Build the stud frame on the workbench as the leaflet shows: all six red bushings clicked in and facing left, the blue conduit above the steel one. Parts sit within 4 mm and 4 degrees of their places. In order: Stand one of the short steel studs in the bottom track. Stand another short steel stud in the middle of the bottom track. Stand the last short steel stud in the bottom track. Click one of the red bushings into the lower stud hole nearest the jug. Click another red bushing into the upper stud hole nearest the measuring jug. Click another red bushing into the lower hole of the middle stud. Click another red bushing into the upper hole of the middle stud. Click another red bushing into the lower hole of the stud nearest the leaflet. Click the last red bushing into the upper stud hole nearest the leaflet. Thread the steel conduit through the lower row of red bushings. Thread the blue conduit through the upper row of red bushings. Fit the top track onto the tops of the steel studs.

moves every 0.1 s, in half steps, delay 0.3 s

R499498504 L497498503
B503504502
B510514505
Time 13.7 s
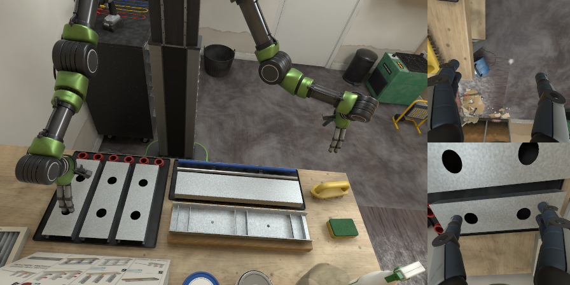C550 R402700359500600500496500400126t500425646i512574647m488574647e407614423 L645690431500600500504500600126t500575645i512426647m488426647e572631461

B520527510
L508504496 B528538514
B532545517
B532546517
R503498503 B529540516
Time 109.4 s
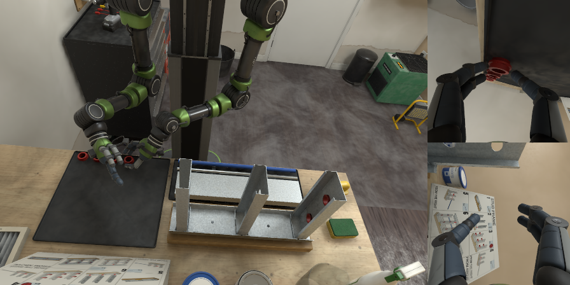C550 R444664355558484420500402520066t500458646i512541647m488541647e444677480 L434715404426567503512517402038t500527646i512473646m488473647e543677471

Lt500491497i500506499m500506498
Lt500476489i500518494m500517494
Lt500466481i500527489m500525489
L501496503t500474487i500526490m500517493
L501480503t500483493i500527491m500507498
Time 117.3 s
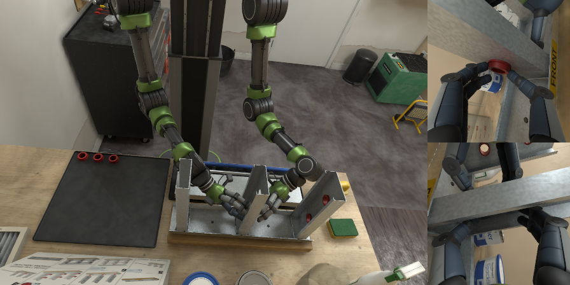C550 R544689337578497437490401493066t500458646i512541647m488541647e456672447 L555692338430522433484587546030t500524646i512474647m488480646e564672448

Lt500503500m500498500
Lt500503500
hold
L501498503
L508498501
L516498502502500501500
L521496501505498504500m500499500
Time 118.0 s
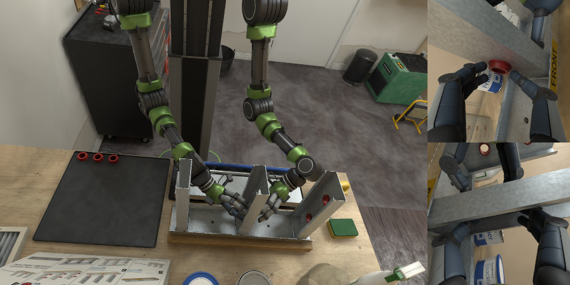C550 R544689337578497437490401493066t500458646i512541647m488541647e456672447 L555692338430523433484587546038t500528645i512472647m488475646e564672447

Rt500501500 L520496503508496507500t500491500i500510499m500508500
L512496502511496510500t500495499i500505499m500503500
L505496504513496511500t500481493i500516495m500514496
L499496502515494512500t500495500i500505500m500504500
L497496503513494511500i500503501m500503501
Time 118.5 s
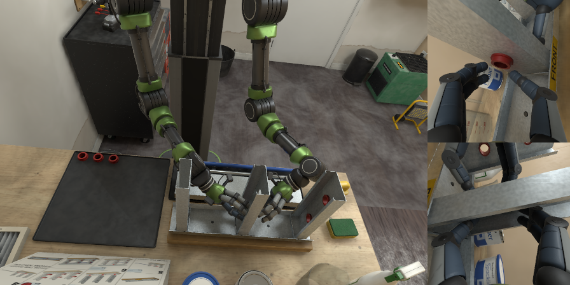C550 R544689337578497437490401493066t500458646i512541647m488541647e456672447 L558692338430523432481585549029t500524646i512477647m488479646e566671446

L495498502t500502503i500500502m500500502
L495498502t500488496i500510497m500510497
Lt500499500i500502500m500501500
Lt500488496i500510497m500509497
L497498503t500505503i500497502m500496502
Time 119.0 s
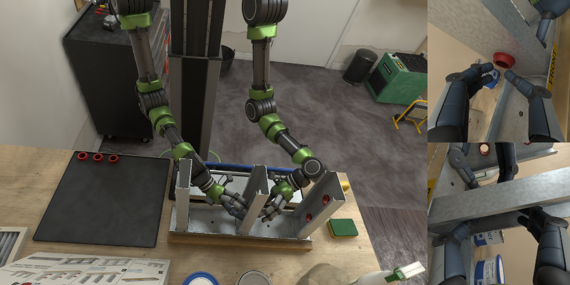C550 R544689337578497437490401493066t500458646i512541647m488541647e456672447 L558691338430523432474580554013t500515644i512485646m488485646e566670445

Lt500499500i500501500m500501500
Lt500506503i500496502m500496502
R502498501 L490498503t500503501
R508498501 L484498503
R512498502 L480498503
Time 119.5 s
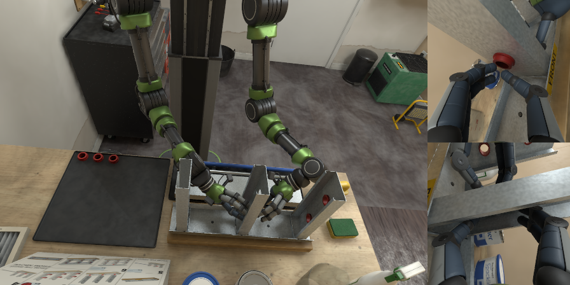C550 R544689337578497437490401493066t500458646i512541647m488541647e456672447 L558691338430523432474580554007t500512644i512488646m488488646e566671445

R516496502t500499500 L478498503
R518496502 L476496502t500502501
R523496502 L471496503t500503501
Rt500497501 Lt500504502
R520494503t500496501i500498500 L476496502t500505502i500502500
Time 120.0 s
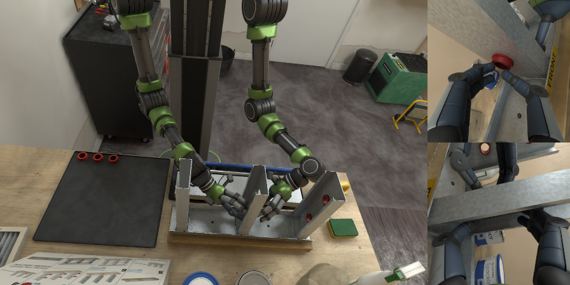C550 R544690337577498437491401492064t500460645i512542646m488541647e457672446 L557692338431524431473580554010t500513644i512485647m488486646e565671446

R512494502t500495501i500497501 L485498501
R503494503t500494501i500496501 L493498502t500506503i500503500
R497496503t500494501i500496501 L502498501t500507503
R492496504t500494501i500497501 L511496500t500507503i500503500
R490498503 L517498500
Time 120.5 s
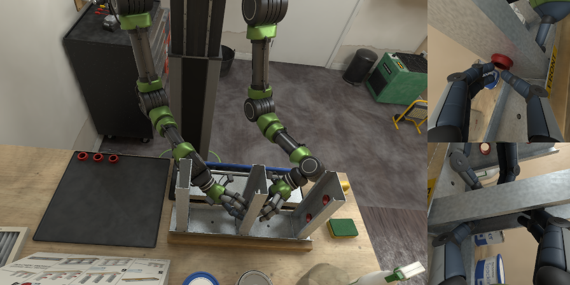C550 R544689337577498437491401493065t500460645i512542646m488541647e457672447 L557692339431524431473580554010t500513644i512485646m488486646e565671447

R489498502i500501500 L522498499t500505502i500500501
Rt500502500 L519498500t500499499i500499500
R493498502t500503500 Lt500497498
Lt500496498
Rt500502500
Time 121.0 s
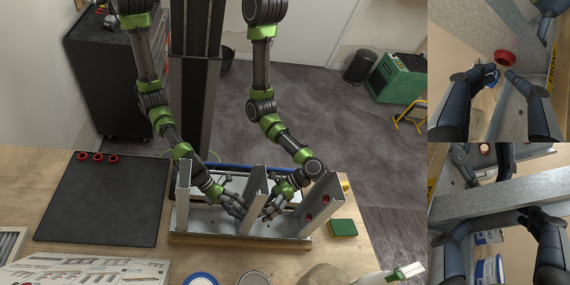C550 R543689337578497437490401493069t500454646i512540647m488541647e456672447 L560691338430523432474580554015t500519647i512487647m488486646e567670445

hold
hold
R473482522 L517482523498500499500t500508500i500491500m500491500
R451464542502498501500 L530470547492502497500t500516500i500484500m500484500
R431448565505492504500 L519464583469508491500i500485500
R424438577508482507500 L489470610444514484500
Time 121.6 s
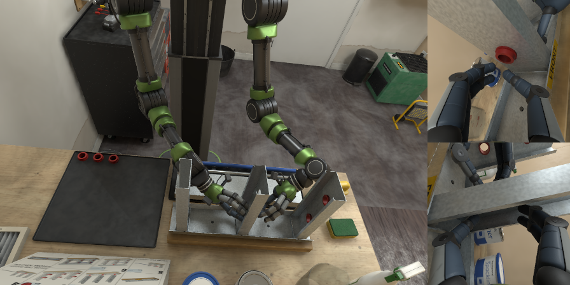C550 R542689337578497437490401493066t500457646i512541647m488541647e456672447 L561691339430523432474580554015t500516645i512485646m488485647e567670445

R414430588511470512500 L443482626431524480500
R403426593508460513500 L404494627430534475500
R386428589502458513500 L371502614437542474500
R370434579494464511500 L350508594445550474500
R356442566487478508500 L336508574452554474500
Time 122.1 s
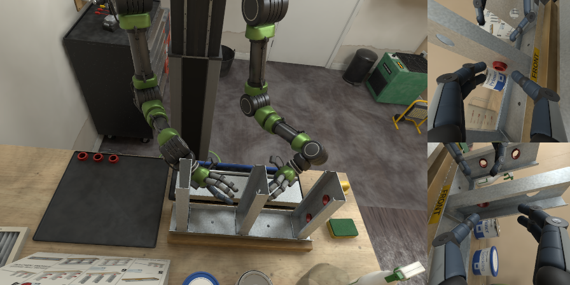C550 R528678352585505447497401487066t500457646i512541647m488541647e448676457 L558686358425509435487595529044t500531645i512470647m488470647e559676464

R348450552482490504500 L328508556454558473500
R343456536479506499500 L323508544457558472500
R340462522476518496500 L320508534459558473500
R337468504476530496500 L320508530461556471500
R338472491474538495500 L318510529463556472500
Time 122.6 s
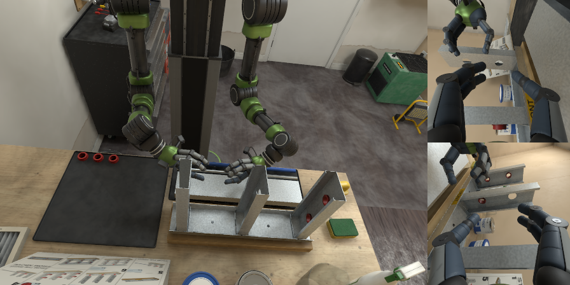C550 R501667364591506459504400494066t500457646i512541647m488541647e442677466 L526688372408506462509600495044t500531645i512470647m488470647e552677477

R336474483474544495500 L317510531461554471500
R337476476475548493500 L317512533461552471500
R337476474475550493500 L318514535459550471500
R337478474477550494500 L318516540458546470500
R339476475476550496500 L319518544457542472500
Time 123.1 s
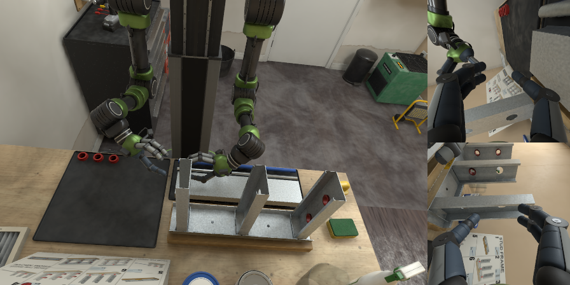C550 R469661362579495439501400510066t500457646i512541647m488541647e442677477 L491690379402519495520591465044t500531645i512470647m488470647e551677473

R347478478476548496500 L321520551454540473500
R386484485482536498500 L323520558451536472500
R434490494 L325522563448534473500
L327524570442530473500
L333528577437528474500
